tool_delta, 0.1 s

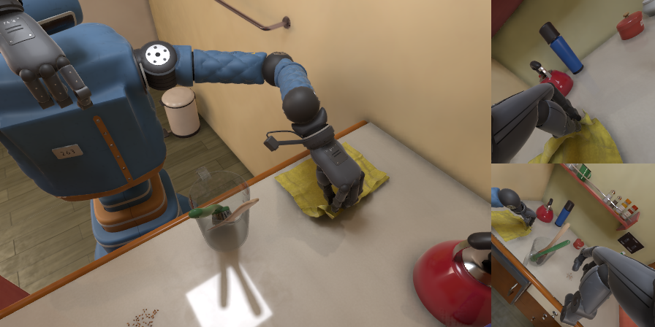R -294 287 407, 0 100 0, 68 0 -74, 28, tips 17 16 108, 27 77 109, 6 44 75, -13 40 66. L 163 548 376, 11 98 -13, -62 17 77, 0, tips 16 -37 125, 24 -51 125, 6 -49 125, -13 -48 121. Camera 602, -4 74 67, 100 5 0

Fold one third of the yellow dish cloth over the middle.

R500500500500500500501t500500500i500500500m500500500r500501499 L501528505507501504500t502481493i499511496m500505498r500500500
